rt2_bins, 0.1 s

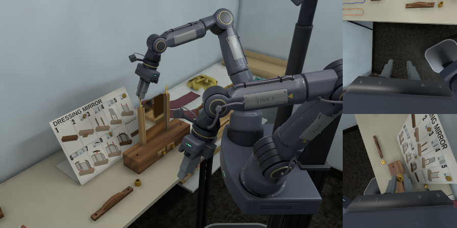R 516 -193 340, 32 23 -92, 57 -82 0, 19. L 347 321 376, 32 13 -94, -58 -76 -30, 38. Base. Camera 398 975 983, -1 -84 -54, -100 1 0

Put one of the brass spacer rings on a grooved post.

0 128 128 126 128 128 128 255 128 128 128 128 128 128 166 128 128 128
